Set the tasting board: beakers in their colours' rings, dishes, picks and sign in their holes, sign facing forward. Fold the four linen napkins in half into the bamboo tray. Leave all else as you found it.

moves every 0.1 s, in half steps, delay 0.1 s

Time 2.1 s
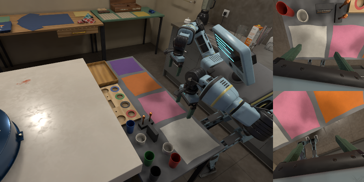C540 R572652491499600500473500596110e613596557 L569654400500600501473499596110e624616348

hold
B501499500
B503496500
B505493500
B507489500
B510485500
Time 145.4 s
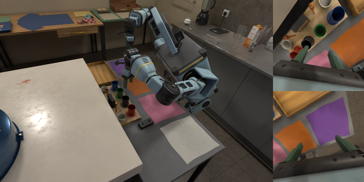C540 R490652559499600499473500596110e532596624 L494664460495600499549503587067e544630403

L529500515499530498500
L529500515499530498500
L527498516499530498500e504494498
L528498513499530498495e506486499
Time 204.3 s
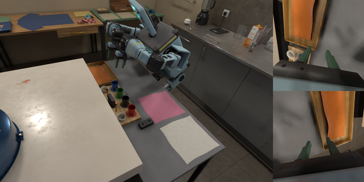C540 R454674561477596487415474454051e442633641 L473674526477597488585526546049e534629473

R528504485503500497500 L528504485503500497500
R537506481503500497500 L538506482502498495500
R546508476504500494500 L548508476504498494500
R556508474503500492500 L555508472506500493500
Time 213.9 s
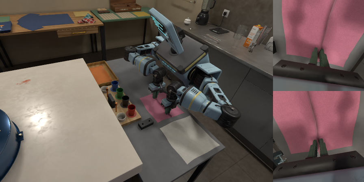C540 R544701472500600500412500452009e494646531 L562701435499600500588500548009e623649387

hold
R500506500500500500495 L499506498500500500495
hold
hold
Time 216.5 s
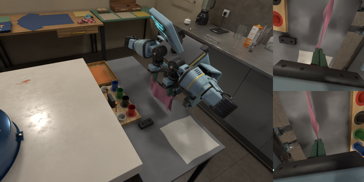C540 R537665477499600500412499452002e493626538 L557665441500600500588500548002e610633390

R455494550499500503500 L455494550499500503500
R455496550 L454494548e438476524
R456496549 L454496548499500503500e440476528
R456496549499500503500 L456496549e441480529
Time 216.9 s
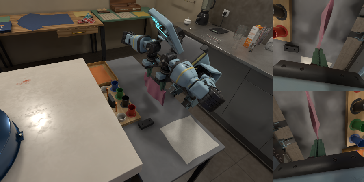C540 R527663488498600499412498452002e487624552 L547663452498600499588502548002e595627395

R457496546 L458496548e444484530
R460494543 L460496543499500503500e452486529
R463496539 L463496539e456488529
R468496535501500502500 L468496535e461488529
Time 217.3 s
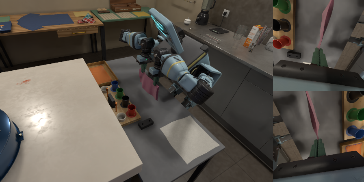C540 R518662498497600498412496452002e483625564 L537662463497600498587503548002e582623402

R470496531e496492544 L470496531501500502500
R475498527e501480546 L475498527
R480498523e499490540 L478498523499500503500
R482496519498500501500e497502528 L482498519
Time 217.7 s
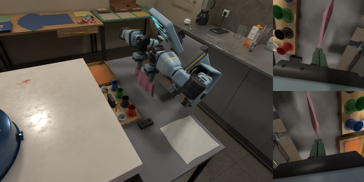C540 R511662505496600499413496452002e482624574 L531662470496600498587504548002e574621407

R485498516e498502521 L485498516
R490500511 L490498511
R493500508 L493500508
hold
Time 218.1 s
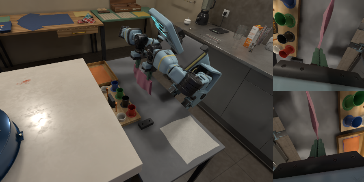C540 R508661509496600498413495452002e481624579 L527661473496600497587505548002e571620411

hold
hold
B500499500
B500497500
B500493500
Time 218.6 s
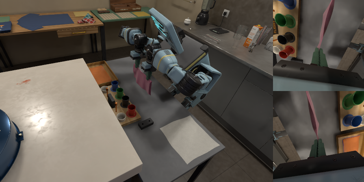C540 R507661509496600498413495452002e481625580 L527661474496600498587505548002e570620411

B500489500
B500485500
B500481500
B500478500
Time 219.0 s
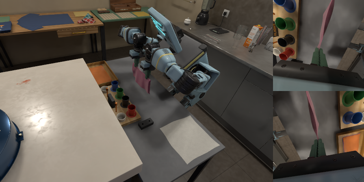C540 R505661513496600498413495452002e479625584 L525661478496600498587505548002e568620415

B500475500
B500472501
B501469501
B501467500
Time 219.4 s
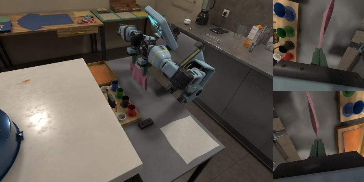C540 R500661523496600498413495452002e474625593 L520661487496600498587505548002e563620425

B500465500
B500464500
B500463500
B500463500
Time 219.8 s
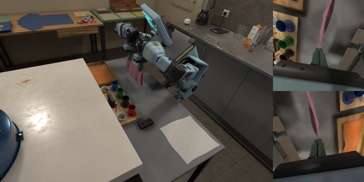C540 R493661536496600498413495452002e466625607 L512661501496600498587505548002e556620438

B500463501
B500463501
B500463500
B501465500
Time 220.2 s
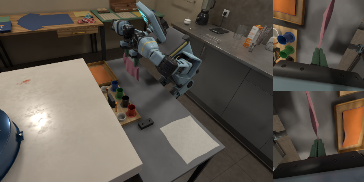C540 R485661551496600498413495451002e458625621 L505661515496600497587505549002e548620453

B501467500
B500469500
B500471500
B500474501
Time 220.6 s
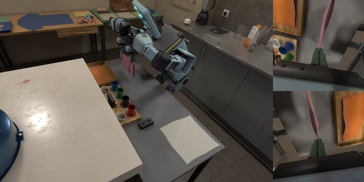C540 R477661564496600498413495451002e451625634 L497661528496600497587505549002e541620466

B500477501
B500481500
B500484500
B500488500
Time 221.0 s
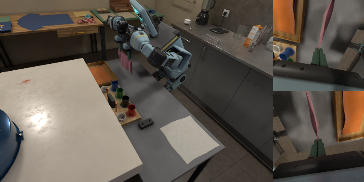C540 R473661573496600498413495451002e446625643 L492661537496600497587505549002e536620475

L500500500 B500492500
B500496500
hold
hold
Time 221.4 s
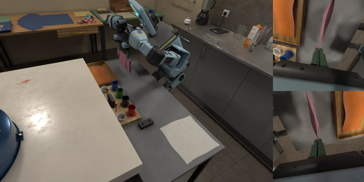C540 R471661576496600498413495451002e444625646 L490661541496600497587505549002e534620478

hold
R494500496 L494500496
R486500493 L486500493
R480500489499500503500 L480500489498500501500
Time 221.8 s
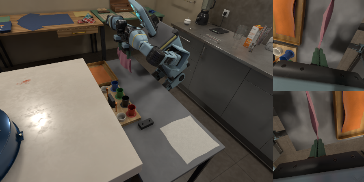C540 R470661576496600498413495451002e444625646 L490661540495600497587505549002e534620478

R472500487 L474500488499500503500
R466500485499500503500 L466500483499500503500
R460500481 L458500480499500503500
R452498476497500503500 L452500476497500503500
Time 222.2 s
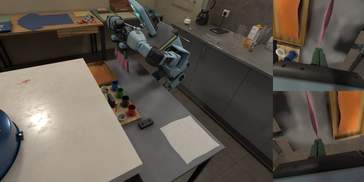C540 R465661573494600497413494451002e444626645 L484661537495600497587506549002e533622479

R445498472 L448500473497500503500
R443498471497500503500e500500487 L443500471498500505500e489502509
R442500469498500505500e502498486 L440498470498500505500e488498512
R439498468496500506500e501500482 L440498470498500505500e485498516
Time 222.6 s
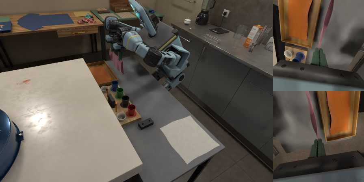C540 R453661567493600496413492451002e444627642 L473661532492600496587509549002e530623480

R439498468e502502479 L440498470498500505500e481504515
R440498470497500503500 L438498471498500505500e480504518
R440500470496500506500 L439500468496500506500
R442500469496500506500 L440500470
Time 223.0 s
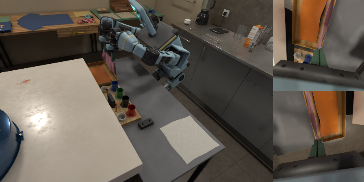C540 R440661560490599494413488452002e444627638 L459660525489599494587512548002e526623484

R440498470498502505500 L440500470497500503500
R439498468498502505500 L440500470498500505500
R439498468496500506500 L440498470498500505500
R442498469 L440498470496500506500
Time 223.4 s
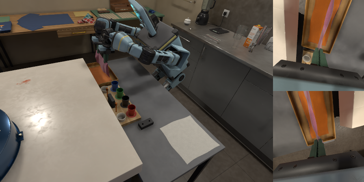C540 R426660554486599493413485452002e445628631 L446660518487599493586515548002e521625489

R443498471497500503500e513494461 L442498474
R447500471498500505500 L446500474497502503500
R451500474496500506500 L452502476498502505500
R460508479 L458508480498500505500
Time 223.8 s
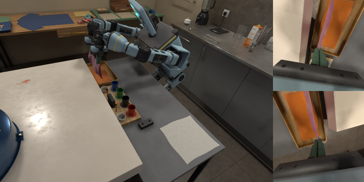C540 R414660548484598491414482452002e448628622 L433660512484598491586518547002e514626498

R468516484497500503500 L466516485498500505500
R480524489498500505500 L478526490497500503500
R490528493498500505500 L489528494497500503500e502506495
R497526497497500503500 L497526499497500503500
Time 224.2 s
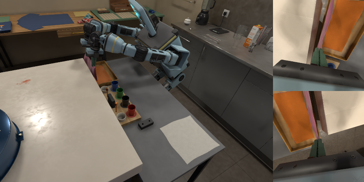C540 R407664544481598490414479453002e449630617 L426664508481598490586521547002e511629503

R500522500 L500520500499500503500
R500516500498500501500 L500516500499500503500
R500510500 L500510500
R500504500
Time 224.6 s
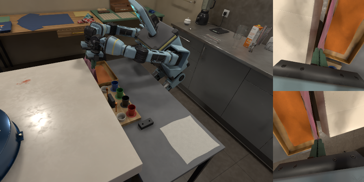C540 R406668544479597488415476453002e447633619 L425668508479597488585524547002e512630501

R500502500 L500502500
hold
hold
hold
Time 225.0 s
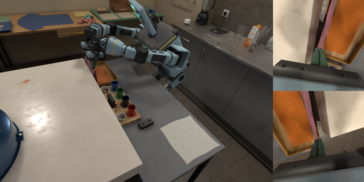C540 R406669544479597488415476453002e447633619 L425669508479597488585524547002e512631500

hold
hold
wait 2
R500504500501500502500 L500506500
R497510499 L497512499
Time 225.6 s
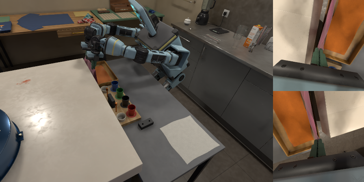C540 R406669544479597488415476453002e447633619 L425669508479597488585524547002e512631500

R497518499499500503500 L497518499499500503500
R500522500497500503500 L500520500
R507520506496500506500 L509520505498498505500
R516516510495500509500 L518516510495500509500
